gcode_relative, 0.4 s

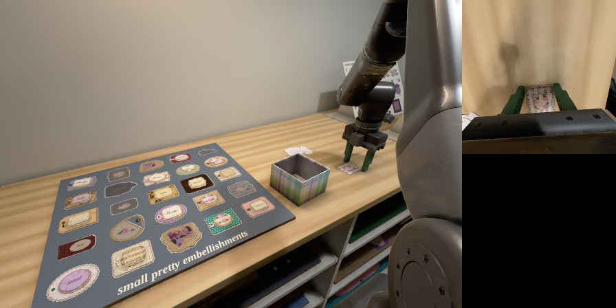R 435 -440 12, 0 0 -100, -100 2 0, 54. Base. Camera 84 215 403, 77 -41 -49, -48 -88 -1

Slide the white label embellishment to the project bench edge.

G91 G1 X3.6 Y0.9 Z0.0 A0.1 B0.1 C8.0 S52.9
